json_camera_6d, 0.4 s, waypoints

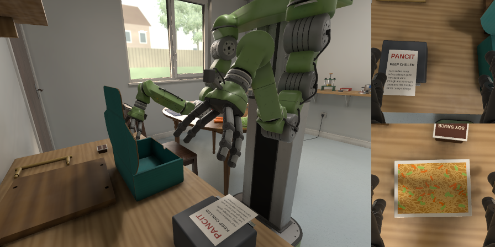R -286 62 863, -38 92 -5, -60 -21 77, 126, tips 18 -76 145, 18 77 145, -18 77 145, -18 -76 145. L 35 46 381, -50 86 -12, -57 -21 80, 126, tips 18 74 147, 18 -74 147, -18 -74 147, -18 74 147. Base. Camera 352, -4 -96 -28
{"right": {"position": [-0.286, 0.062, 0.863], "rotation": [-0.702, -0.322, -0.635, -0.603, -0.206, 0.771], "gripper": 0.126, "thumb": [0.018, -0.076, 0.145], "index": [0.018, 0.077, 0.145], "middle": [-0.018, 0.077, 0.145], "ring": [-0.018, -0.076, 0.145]}, "left": {"position": [0.035, 0.046, 0.381], "rotation": [-0.656, -0.467, -0.593, -0.566, -0.215, 0.796], "gripper": 0.126, "thumb": [0.018, 0.074, 0.147], "index": [0.018, -0.074, 0.147], "middle": [-0.018, -0.074, 0.147], "ring": [-0.018, 0.074, 0.147]}, "base": [0.000, 0.000, 0.000]}

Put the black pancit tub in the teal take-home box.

{"right": {"position": [-0.291, 0.095, 0.866], "rotation": [-0.699, -0.321, -0.639, -0.608, -0.205, 0.767], "gripper": 0.126, "thumb": [0.018, -0.077, 0.145], "index": [0.018, 0.077, 0.145], "middle": [-0.018, 0.077, 0.145], "ring": [-0.018, -0.077, 0.145]}, "left": {"position": [0.036, 0.046, 0.381], "rotation": [-0.656, -0.467, -0.592, -0.566, -0.214, 0.796], "gripper": 0.126, "thumb": [0.018, 0.074, 0.147], "index": [0.018, -0.074, 0.147], "middle": [-0.018, -0.074, 0.147], "ring": [-0.018, 0.074, 0.147]}, "base": [0.000, 0.000, 0.000]}
